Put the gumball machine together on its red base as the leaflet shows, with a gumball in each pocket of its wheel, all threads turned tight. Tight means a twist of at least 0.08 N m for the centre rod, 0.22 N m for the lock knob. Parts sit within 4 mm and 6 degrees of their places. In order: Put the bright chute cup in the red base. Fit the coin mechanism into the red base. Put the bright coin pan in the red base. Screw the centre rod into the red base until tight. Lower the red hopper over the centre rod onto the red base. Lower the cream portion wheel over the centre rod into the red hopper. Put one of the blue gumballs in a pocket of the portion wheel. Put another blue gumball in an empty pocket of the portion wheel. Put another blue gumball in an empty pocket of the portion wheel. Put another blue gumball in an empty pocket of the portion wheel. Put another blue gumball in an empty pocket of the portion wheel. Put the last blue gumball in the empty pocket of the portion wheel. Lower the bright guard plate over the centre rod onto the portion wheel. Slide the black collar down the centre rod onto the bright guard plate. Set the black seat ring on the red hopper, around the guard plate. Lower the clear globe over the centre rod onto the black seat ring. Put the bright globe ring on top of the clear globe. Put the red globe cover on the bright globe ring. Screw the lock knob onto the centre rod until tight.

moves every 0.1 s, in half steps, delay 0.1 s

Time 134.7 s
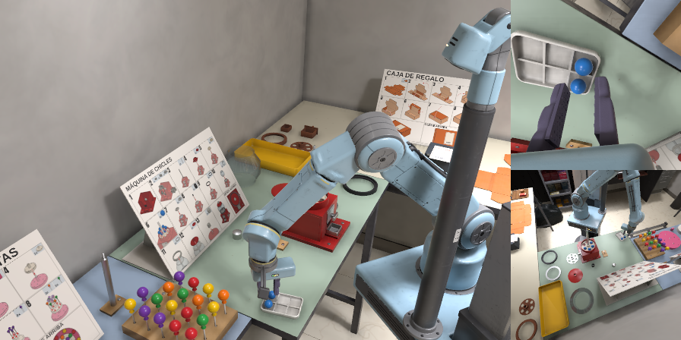C530 R509717462500600498403500478028e563606457

R504512500
R506522499
R504532502
R502536502
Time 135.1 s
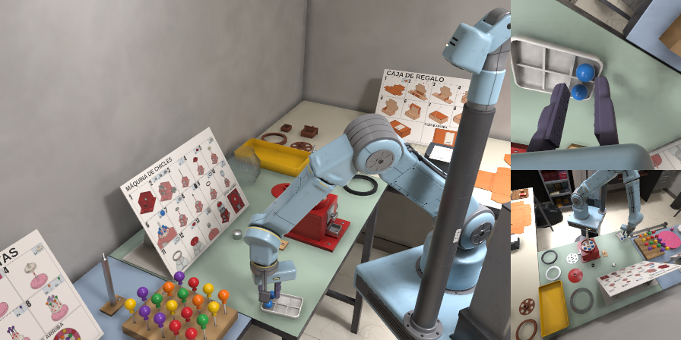C530 R509720462500600498403500477028e562607457

R502528500
R502518500500498502500
R502510502
R500504502500500500500
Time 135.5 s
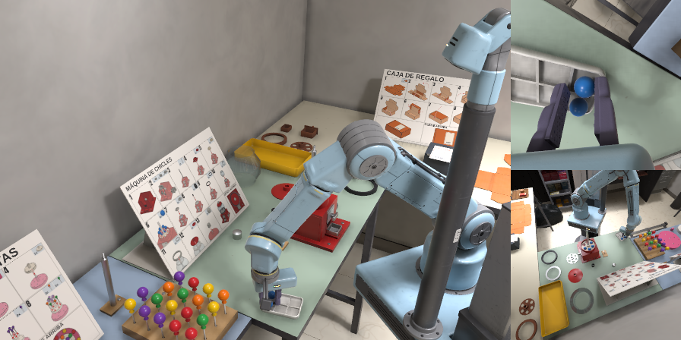C530 R510726462500600498403499477028e559610457

R500500500
hold
hold
R500500500500500500490
hold
